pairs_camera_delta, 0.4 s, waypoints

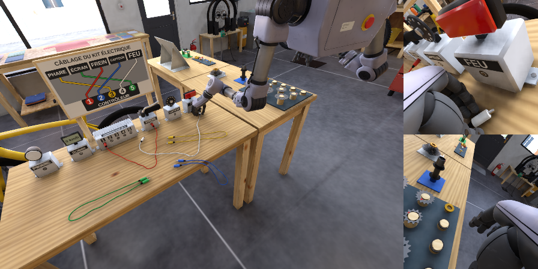R 659 -481 1235, 5 78 62, -34 -57 74, 96, tips 15 -12 123, 26 105 124, 5 106 125, -16 106 122, -40 102 103. L -15 -138 1210, 8 76 65, 100 -10 -1, 22, tips 15 -28 125, 22 -64 126, 5 -65 125, -11 -40 66, -27 -37 60. Base. Camera 672, -7 -77 -63

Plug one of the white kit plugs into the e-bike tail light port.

R: position x=+1 y=+0 z=+0 | L: position x=+2 y=+2 z=+1 rotation rx=+0.0 ry=+0.2 rz=-0.2 grip=-11 thumb thumb_x=+1 thumb_y=-6 thumb_z=+0 index index_x=+0 index_y=+5 index_z=+0 middle middle_x=+0 middle_y=+5 middle_z=+0 ring ring_x=+0 ring_y=+0 ring_z=+0 little little_x=+0 little_y=+0 little_z=+0 | base forward=+0 left=+0 turn_left=+0.0
